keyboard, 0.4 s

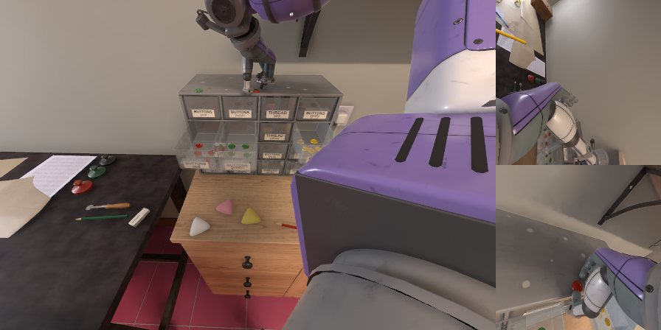R 26 164 497, 2 100 2, 64 -3 77, 17, tips 17 24 107, 17 69 108, 6 44 74, -10 40 66. L -243 -100 57, 46 -10 88, 82 -34 -46, 96, tips 15 12 123, 21 -106 124, 4 -106 125, -13 -107 122. Camera 498, 0 67 74, 100 0 0

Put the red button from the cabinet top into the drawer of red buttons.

R> f3 x4 thumb 0 4 0 index 1 -3 0
